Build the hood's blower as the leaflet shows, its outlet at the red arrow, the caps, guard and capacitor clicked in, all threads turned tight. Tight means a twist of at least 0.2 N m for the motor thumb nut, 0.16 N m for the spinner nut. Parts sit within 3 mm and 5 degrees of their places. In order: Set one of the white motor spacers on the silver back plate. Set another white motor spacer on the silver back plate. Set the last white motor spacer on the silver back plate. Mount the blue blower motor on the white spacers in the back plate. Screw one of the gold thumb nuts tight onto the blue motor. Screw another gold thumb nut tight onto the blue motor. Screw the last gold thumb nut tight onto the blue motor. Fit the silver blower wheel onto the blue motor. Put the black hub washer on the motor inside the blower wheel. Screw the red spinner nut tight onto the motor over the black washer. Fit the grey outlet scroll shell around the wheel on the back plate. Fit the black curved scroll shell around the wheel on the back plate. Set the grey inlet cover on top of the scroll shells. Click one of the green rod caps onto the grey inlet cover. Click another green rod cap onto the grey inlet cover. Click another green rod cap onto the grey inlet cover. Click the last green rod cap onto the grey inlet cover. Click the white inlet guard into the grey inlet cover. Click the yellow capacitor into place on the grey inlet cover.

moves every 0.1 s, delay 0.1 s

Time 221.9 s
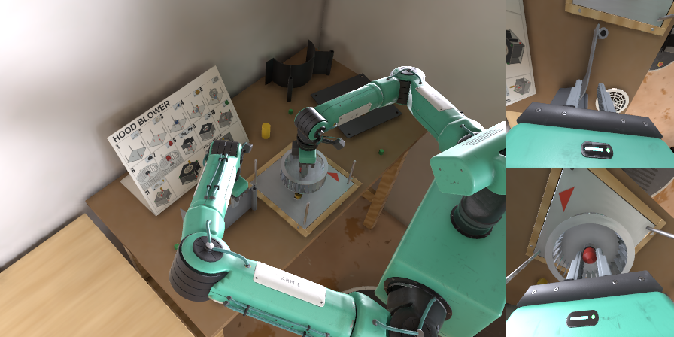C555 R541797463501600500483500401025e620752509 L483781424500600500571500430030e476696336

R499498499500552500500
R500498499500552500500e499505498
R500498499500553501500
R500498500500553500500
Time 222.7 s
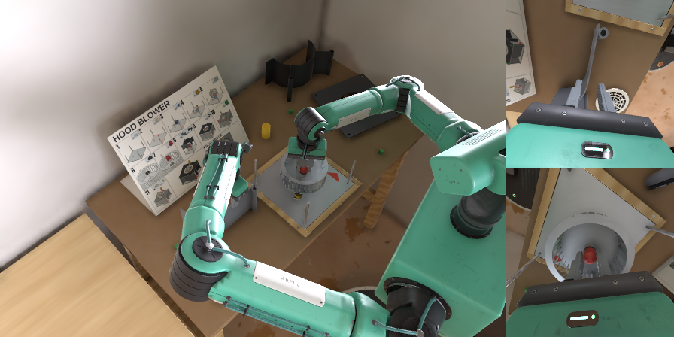C555 R541797463500600500404500529025e620760506 L483781424500600500571500430030e476696336

R500498500500531500500
R500498500500511500500
hold
hold
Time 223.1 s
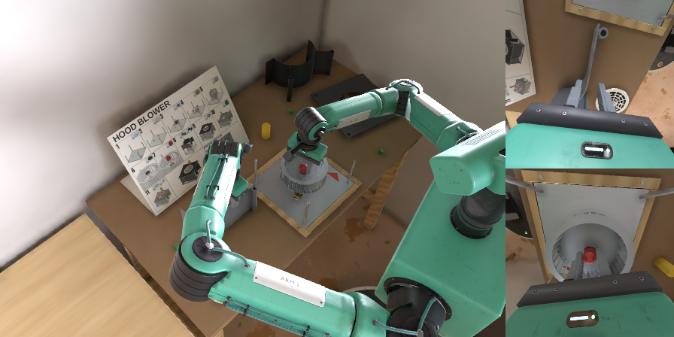C555 R541797463500600500416500554025e620762505 L483781424500600500571500430030e476696336

R501498500500499500510
hold
hold
hold
R500499498501488500500
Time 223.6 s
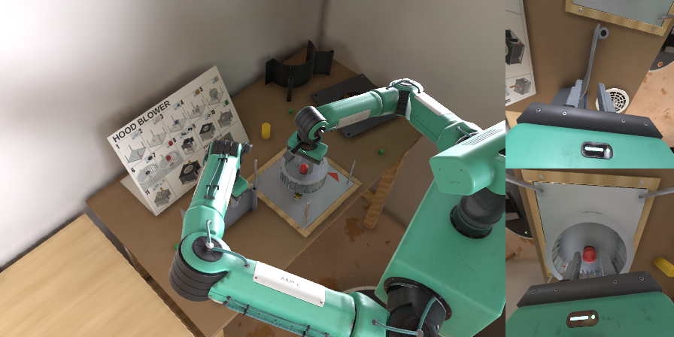C555 R541797463500600500416500554035e621762505 L483781424500600500571500430030e476696336

R500499498501467500500
R500499499500452500500
R501500499500448500500
R501499499500448500500
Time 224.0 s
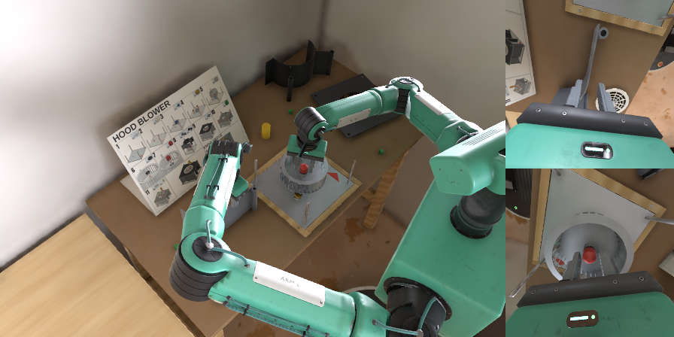C555 R541797463500600500400500504035e620759506 L483781424500600500571500430030e476696336

R501499499500448500500
R500499499500448500500e499489504
R501499499500447500500
R501499499500447501500
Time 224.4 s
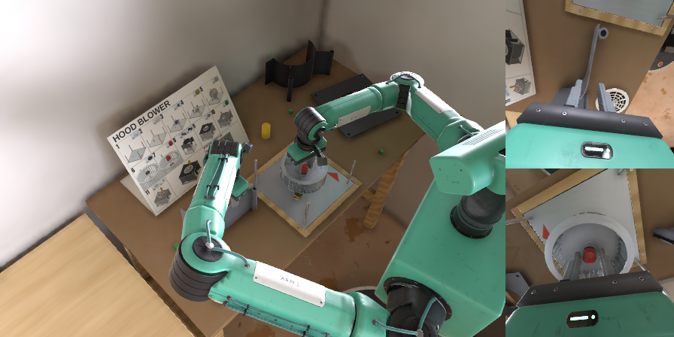C555 R541797463501600500421501439035e620755508 L483781424500600500571500430030e476696336

R500499499500448501500
R500499499500447500500
R500499499500447500500
R501499499500448501500
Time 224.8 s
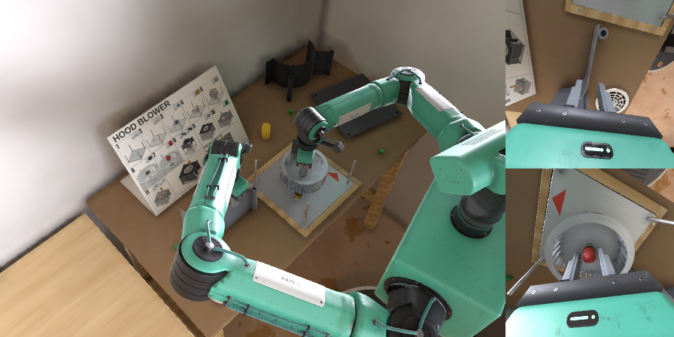C555 R541797463501600500489500401035e620752509 L483781424500600500571500430030e476696336

R501499499500448501500
R501499499500447500500
R500499499501447500500
R500499499500448500500
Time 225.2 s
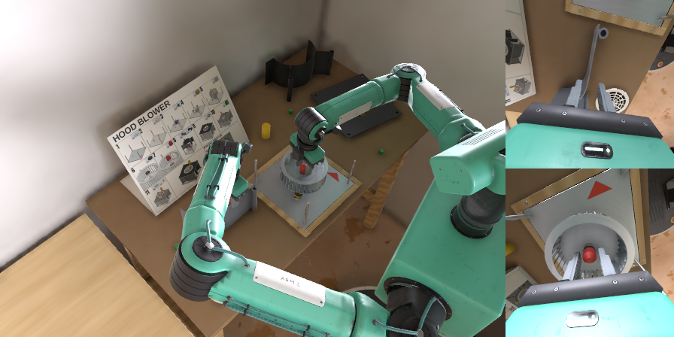C555 R541797463500600500563500423035e620749509 L483781424500600500571500430030e476696336

R501499499500448500500e499492502
R501499500500448500500
R501499499500448500500
R500499499500447500500
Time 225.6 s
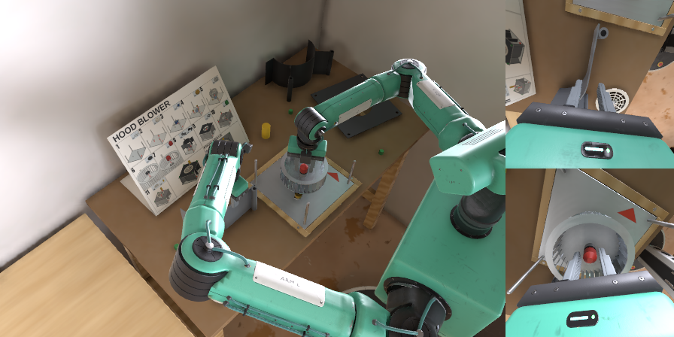C555 R541797463500600500600500501035e620745510 L483781424500600500571500430030e476696336

R500499499500447500500
R501499499500448500500
R501499499500448501500
R500499499500447501500
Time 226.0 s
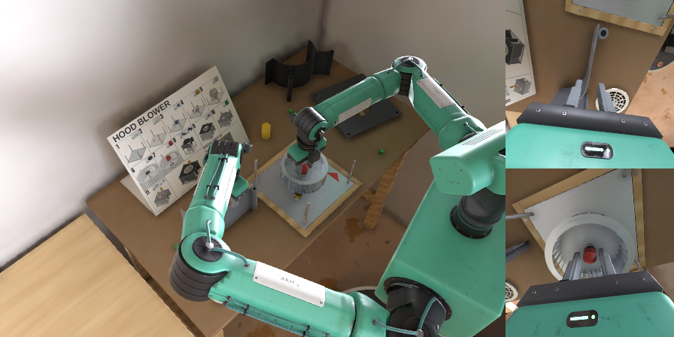C555 R541797463501600500576499565035e620744511 L483781424500600500571500430030e476696336

R500499499501447500500e497493501
R500499499501447500500
R500499498500448500500
R501499499500460500465
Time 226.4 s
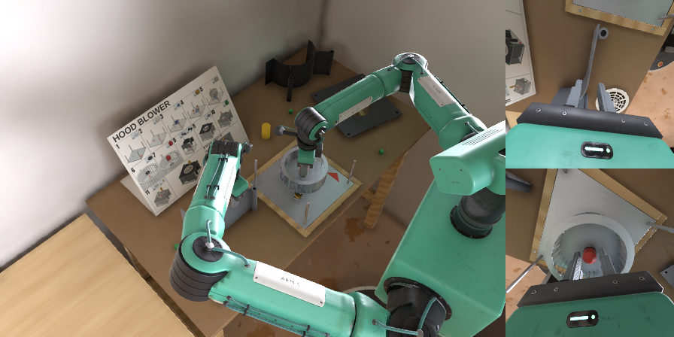C555 R541797463500600501505499600035e619741511 L483781424500600500571500430030e476696336

R501499499500481500500
R501499499500495500500
hold
R501499499500512500500
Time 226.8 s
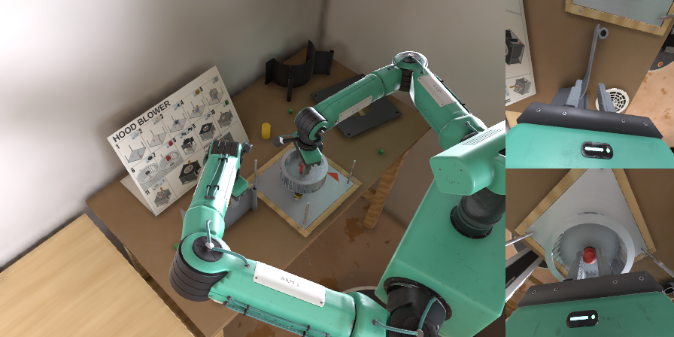C555 R541797463500600500469500595025e619740511 L483781424500600500571500430030e476696336

R501499499500533500500
R501499499500548500500
R501499499500552500500e498502499
R501499499500553500500
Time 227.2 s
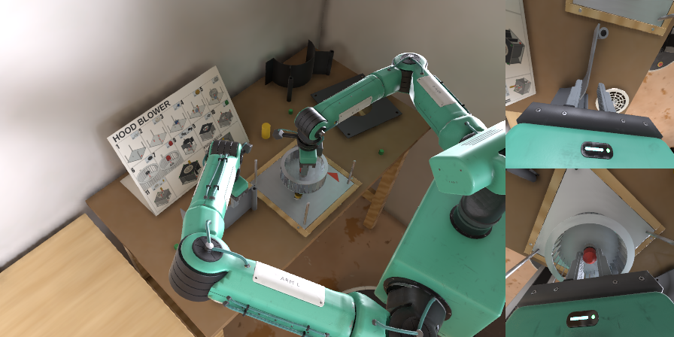C555 R541797463500600501511499599025e620742511 L483781424500600500571500430030e476696336

R501499498500552500500
R501499498499552500500
R500499498499553500500
R500499498500553500500
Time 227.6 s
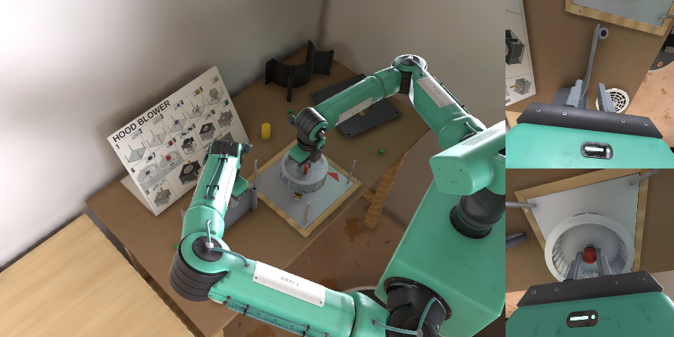C555 R541797463500600501585500553025e620744511 L483781424500600500571500430030e476696336

R500499498500553500500
R500499498499552500500
R500499498499552500500
R500499498500553500500
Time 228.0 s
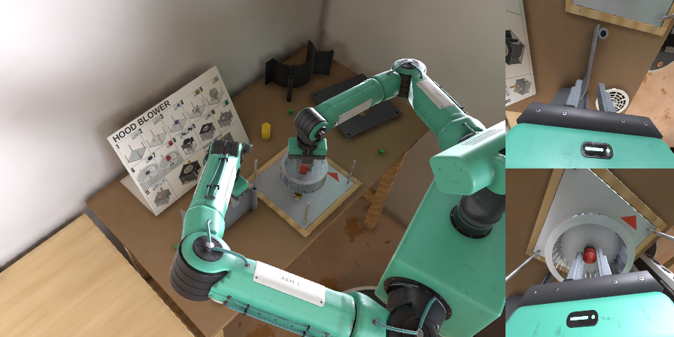C555 R541797463500600501599500486025e620746510 L483781424500600500571500430030e476696336

R500499498500553500500
R500499498500553500500e499504499
R500499499500552500500
R500499499500552500500
